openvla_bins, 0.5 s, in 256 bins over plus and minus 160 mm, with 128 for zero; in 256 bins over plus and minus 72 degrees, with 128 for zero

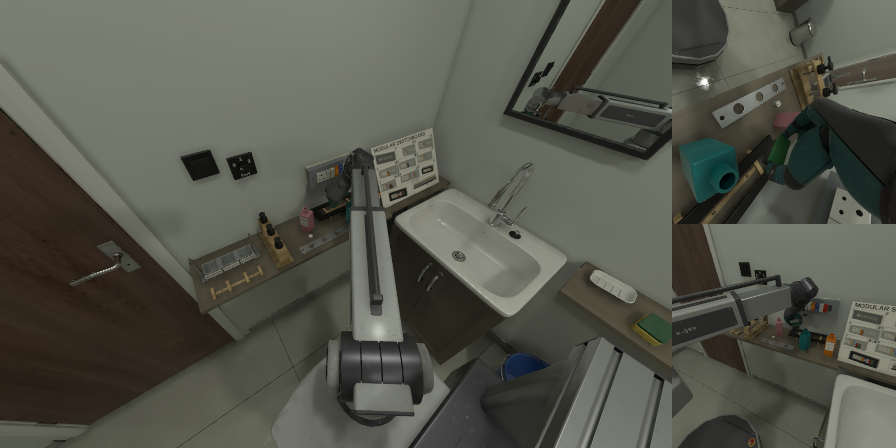R -1 -92 970, -14 29 95, -70 65 -30, 20, tips 15 17 122, 15 71 123, 7 33 76, -8 28 69, -16 30 60. Base. Camera 770, 0 -69 -72

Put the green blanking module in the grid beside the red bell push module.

143 104 120 161 116 118 14 128 128 128 128 128 128 128 128 126 128 128 126 127 129 127 128 128 128
